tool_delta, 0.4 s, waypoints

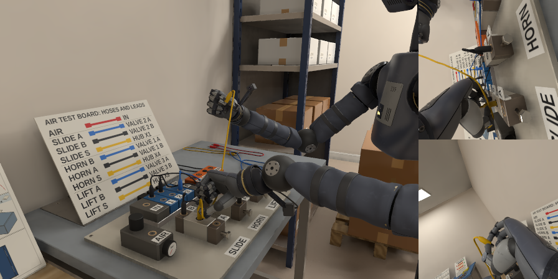R 50 117 859, 14 -5 -99, -86 -51 -9, 0, tips 18 38 106, 18 59 108, 6 45 63, -10 43 56, -22 41 51. L -29 344 647, -79 59 -18, 24 4 -97, 0, tips 15 -36 106, 18 -57 109, 6 -46 62, -11 -43 55, -22 -42 51. Base. Camera 1251, 0 25 97, 100 0 0

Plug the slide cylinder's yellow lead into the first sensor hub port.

R499502500500500500500t503520487i504482487m500500501r500499500l501499500 L500500500499500500501t505479487i505521485m500501500r501500500l501500500 B500500501
